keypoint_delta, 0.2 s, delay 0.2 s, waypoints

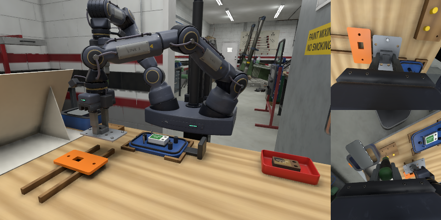R -248 56 773, -1 100 -1, 73 0 -69, 29. L -210 228 570, 0 100 0, 41 0 91, 33. Base. Camera 1198, 0 28 96, 100 -1 0

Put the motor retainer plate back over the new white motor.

R501500500520499480479499520 L527497508484500472511501532 B500500500
